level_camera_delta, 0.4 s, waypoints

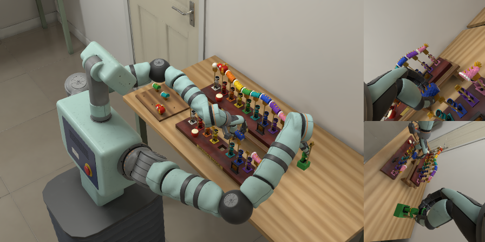R 376 1019 991, 49 87 -8, -10 15 98, 12, tips 13 28 103, 20 51 104, 5 53 105. L 199 1181 1239, 16 98 12, -78 20 -59, 19, tips 12 -22 104, 20 -54 105, 5 -54 105. Base. Camera 1381, -1 67 74, 100 2 0

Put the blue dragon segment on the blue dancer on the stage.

R500500500500500500489t500507497i500499500m500494497 L502507501500500501486t501490497i499506498m500504499 B500500500
